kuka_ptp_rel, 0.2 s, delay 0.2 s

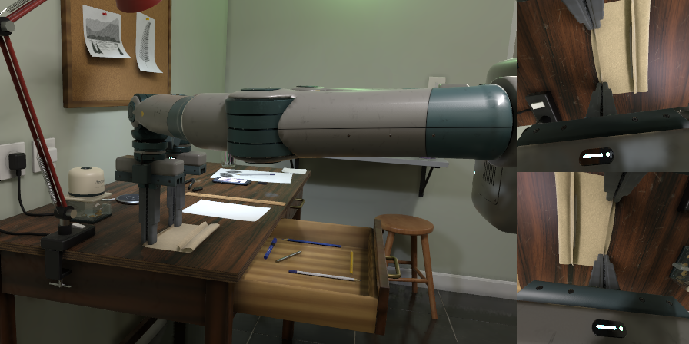R joints 88 6 -92 50 90 -86 -46, 771 -44 763, 1 0 -100, 100 0 1, 2. L joints 86 11 -86 54 85 -90 -48, 772 88 763, 0 0 -100, -100 0 0, 2. Torso joints 541. Base. Camera 363 920 1072, 21 -96 -18, -97 -22 5

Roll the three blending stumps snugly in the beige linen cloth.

R: PTP_REL {A1 3.35, A2 4.66, A3 -2.57, A4 13.17, A5 -1.82, A6 3.70, A7 8.82}
R: GRIP(1.4)
L: PTP_REL {A1 1.88, A2 4.83, A3 -0.80, A4 12.98, A5 -2.69, A6 2.37, A7 8.29}
L: GRIP(1.5)
